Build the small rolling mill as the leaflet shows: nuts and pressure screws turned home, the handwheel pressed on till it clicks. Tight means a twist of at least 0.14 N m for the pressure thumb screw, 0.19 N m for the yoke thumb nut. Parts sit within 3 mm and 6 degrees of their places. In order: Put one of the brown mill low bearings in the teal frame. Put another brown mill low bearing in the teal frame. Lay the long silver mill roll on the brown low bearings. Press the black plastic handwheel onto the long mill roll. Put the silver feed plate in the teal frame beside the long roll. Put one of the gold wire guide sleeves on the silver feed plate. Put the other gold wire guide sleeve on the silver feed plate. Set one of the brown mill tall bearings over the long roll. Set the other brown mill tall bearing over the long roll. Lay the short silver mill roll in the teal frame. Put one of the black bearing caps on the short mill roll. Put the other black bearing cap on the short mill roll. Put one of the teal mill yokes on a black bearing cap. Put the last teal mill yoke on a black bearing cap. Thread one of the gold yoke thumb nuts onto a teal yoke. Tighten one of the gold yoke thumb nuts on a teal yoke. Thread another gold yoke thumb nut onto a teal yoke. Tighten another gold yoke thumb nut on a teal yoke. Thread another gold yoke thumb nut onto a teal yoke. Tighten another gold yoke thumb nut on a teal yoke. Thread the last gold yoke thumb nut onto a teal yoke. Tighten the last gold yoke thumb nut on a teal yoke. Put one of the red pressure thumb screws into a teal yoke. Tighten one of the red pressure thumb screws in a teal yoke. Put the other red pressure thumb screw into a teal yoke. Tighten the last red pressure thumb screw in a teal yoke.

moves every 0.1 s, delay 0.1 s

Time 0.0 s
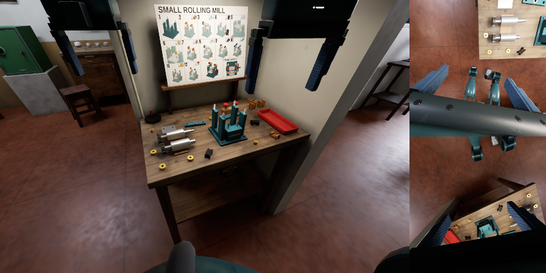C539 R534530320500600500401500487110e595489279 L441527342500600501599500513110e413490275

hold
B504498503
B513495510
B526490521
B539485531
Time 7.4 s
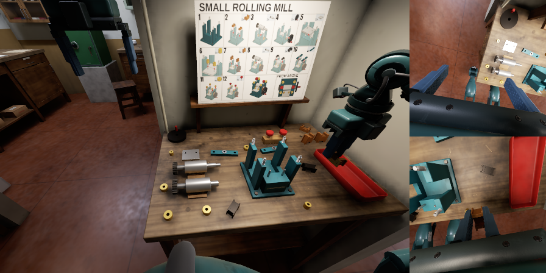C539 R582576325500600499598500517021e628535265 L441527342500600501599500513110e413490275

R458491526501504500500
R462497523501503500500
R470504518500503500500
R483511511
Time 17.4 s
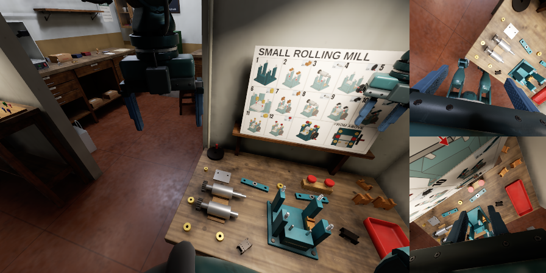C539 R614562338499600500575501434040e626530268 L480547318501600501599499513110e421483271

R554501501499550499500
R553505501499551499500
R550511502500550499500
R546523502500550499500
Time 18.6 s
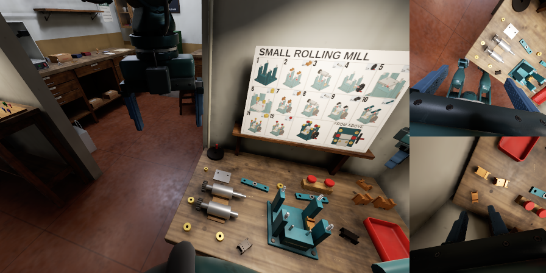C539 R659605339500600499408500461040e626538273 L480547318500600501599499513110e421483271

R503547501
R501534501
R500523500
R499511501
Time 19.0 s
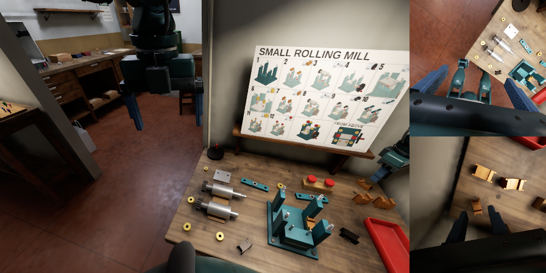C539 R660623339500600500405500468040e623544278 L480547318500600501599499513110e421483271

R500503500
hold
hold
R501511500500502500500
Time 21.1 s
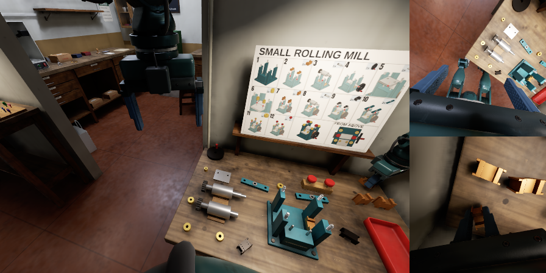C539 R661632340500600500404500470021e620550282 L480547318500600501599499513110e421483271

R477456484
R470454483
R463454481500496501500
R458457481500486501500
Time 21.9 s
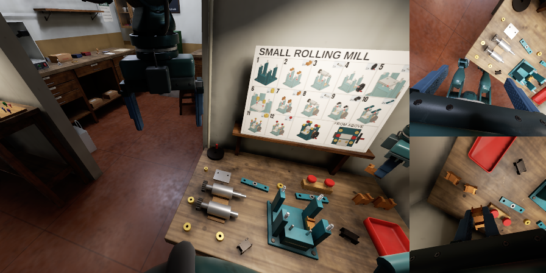C539 R633598327501600501420501440021e632545251 L480547318500600501599499513110e421483271

R453496490499449501500
R454499491499449501500
R456499492499449501500
R456500492500449500500
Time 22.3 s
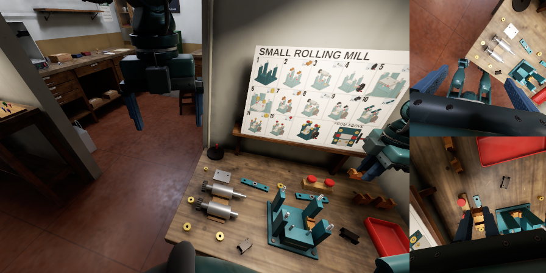C539 R613595322501600500481500402021e632545249 L480547318500600501599499513110e421483271

R456500492500450500500
R455500491500450501500
R452500491499450501500
R448500490500450500500
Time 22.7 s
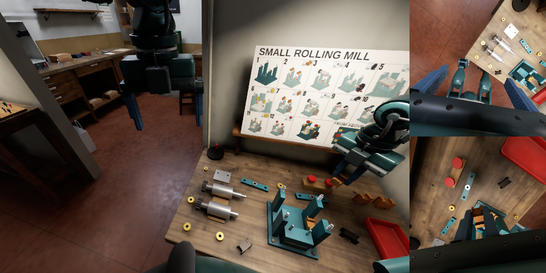C539 R595595318501600500552500415021e632544253 L480547318500600501599499513110e421483271

R444501490500455500500
R440503489500464501500e489484536 Le500500500
R443507489499477501500
R452512491500490500500
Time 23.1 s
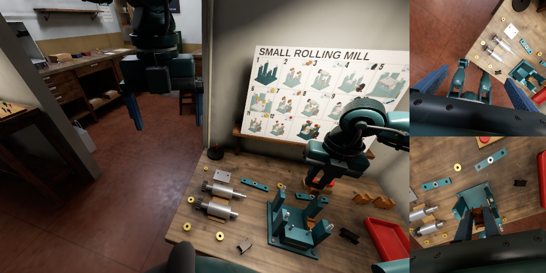C539 R571596313500600500593500464021e628539265 L480547318500600501599499513110e421483271

R467518494
R484519497
R495515499
R500508500
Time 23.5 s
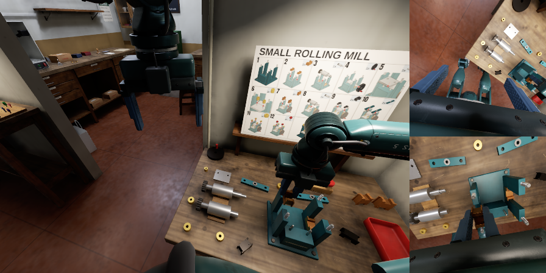C539 R557602310501600500596499473021e623536277 L480547318500600501599499513110e421483271

hold
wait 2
R500500500
R499501499
R499502499
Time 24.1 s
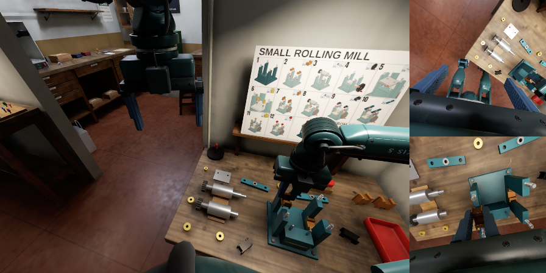C539 R556604310500600500596500472021e623537278 L480547318500600501599499513110e421483271

R499504499
R500505500
R500506500
R500505500
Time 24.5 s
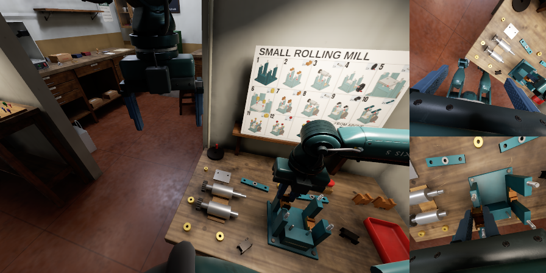C539 R556606310500600500596500472021e623537278 L480547318500600501599499513110e421483271

R500505500
R500504500
hold
hold
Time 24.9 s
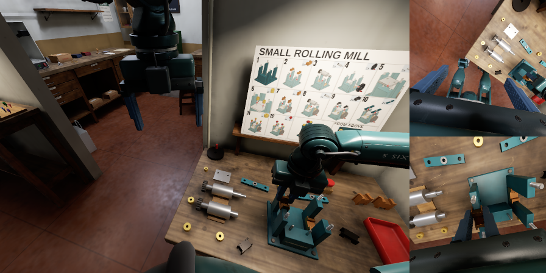C539 R556608310500600500596500472021e623538278 L480547318500600501599499513110e421483271

R500500500
hold
R500506500
R500519500
R500531500
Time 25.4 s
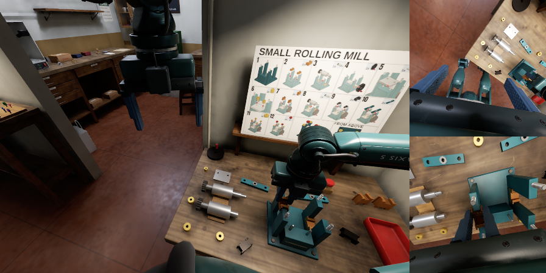C539 R556610310500600500596500472021e622538279 L480547318500600501599499513110e421483271

R500537500e495508509
R500534500e495507509
R500525500e496506507
R500515500e496504505
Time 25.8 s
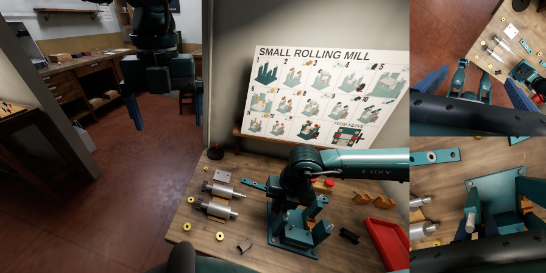C539 R556625310500600499596500472021e620541282 L480547318500600501599499513110e421483271

R500509500
R500504500
R500501500
R500502500500500500510
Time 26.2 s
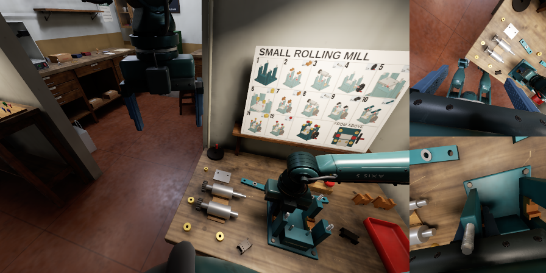C539 R556628310500600500596500472021e620543284 L480547318500600501599499513110e421483271

hold
hold
hold
R500494500
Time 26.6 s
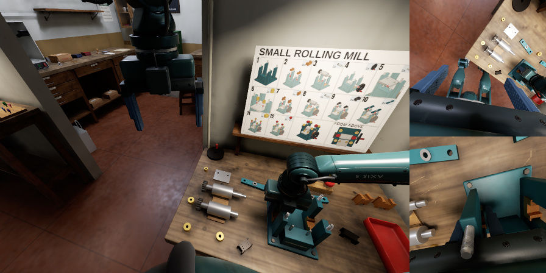C539 R556629310500600499596500472031e620543284 L480547318500600501599499513110e421483271

R500483500
R500468500
R500454500
R496448502
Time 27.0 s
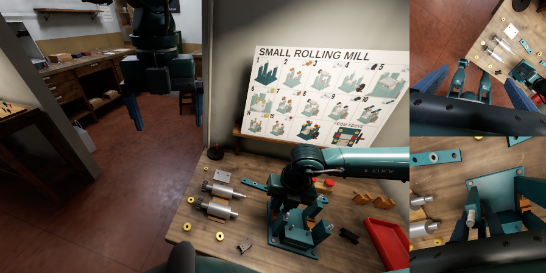C539 R556619310500600500596500472031e621541282 L480547318500600501599499513110e421483271

R488452506
R476464513500500500540e484481522
R462483521500500500540e470481539
R453498526499500500540
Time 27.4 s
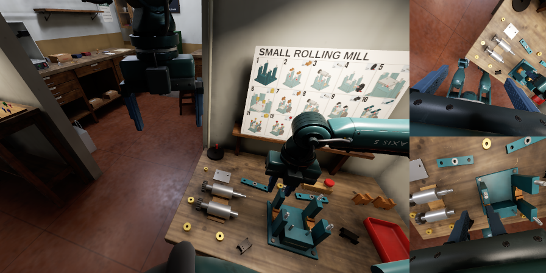C539 R549601314500600500596500472040e619535283 L480547318500600501599499513110e421483271

R449506528499500500540
R449511528500500500539
R450516527
R457522524
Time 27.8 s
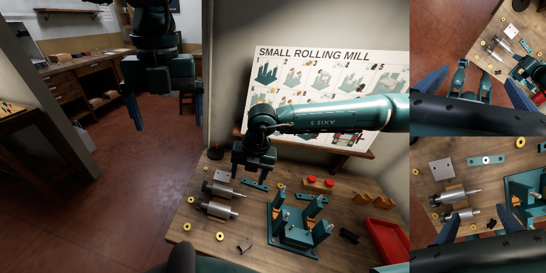C539 R528605325501600499596499472076e601531302 L480547318500600501599499513110e421483271

R467527519
R478528512e476512513
R489524506501500501500e486509507
R496516503
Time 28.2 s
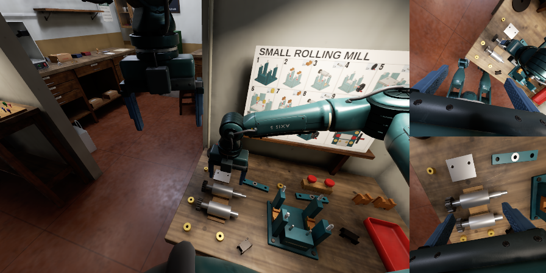C539 R516615332500600499596499472092e585536312 L480547318500600501599499513110e421483271

hold
R500502501
hold
hold
R500511500
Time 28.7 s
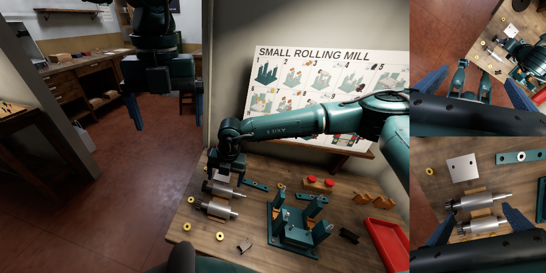C539 R515618332500600500596500472092e584538313 L480547318500600501599499513110e421483271

R499521500
R499525499
R499521500
R500516500
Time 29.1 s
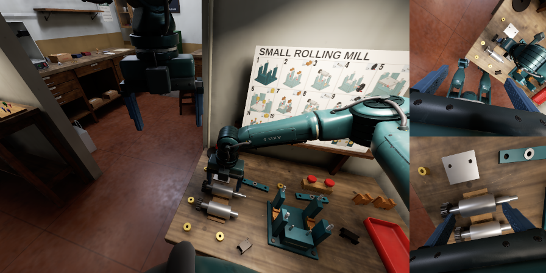C539 R515626332500600500596500472092e582542313 L480547318500600501599499513110e421483271

R500510500
R500506500
R500503500
hold
